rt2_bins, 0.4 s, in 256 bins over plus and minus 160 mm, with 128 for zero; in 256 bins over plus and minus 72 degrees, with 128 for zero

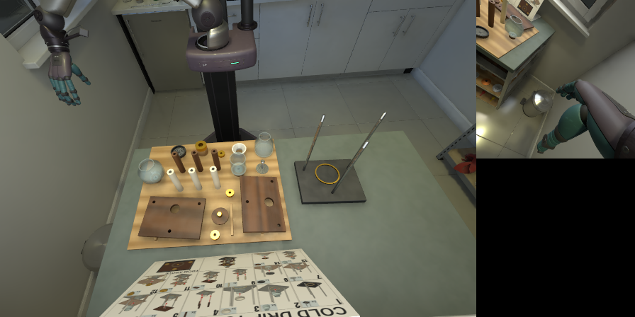R 254 -500 178, 0 0 -100, 100 0 0, 96, tips 15 -12 123, 21 106 124, 4 106 125, -13 107 122, -28 104 102. Base. Camera 955 91 662, -58 -2 -82, 4 100 -5

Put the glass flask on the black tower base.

0 128 128 125 128 128 128 0 128 128 128 128 128 128 128 128 128 128 128 128 128 128 128 128 128 128
